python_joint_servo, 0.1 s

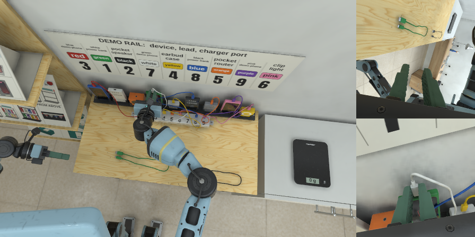R joints 106 18 -100 77 17 -57 -90, 740 -83 181, 92 0 -40, 0 -100 0, 11. L joints 65 71 -51 112 130 -61 20, 416 227 176, -1 -86 -51, 0 -51 86, 22. Torso joints 450. Base. Camera 343 -249 1123, 30 4 -95, 12 -99 0
right.servo_j([1.848, 0.314, -1.741, 1.340, 0.303, -0.999, -1.569])
right.gripper.move(0.011)
left.servo_j([1.139, 1.248, -0.883, 1.948, 2.273, -1.058, 0.342])
left.gripper.move(0.022)
torso.move(0.450)
base.move(0.000, 0.000, 0.000)

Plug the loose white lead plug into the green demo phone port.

right.servo_j([1.837, 0.304, -1.746, 1.314, 0.319, -0.981, -1.577])
right.gripper.move(0.000)
left.servo_j([1.144, 1.242, -0.883, 1.941, 2.272, -1.063, 0.345])
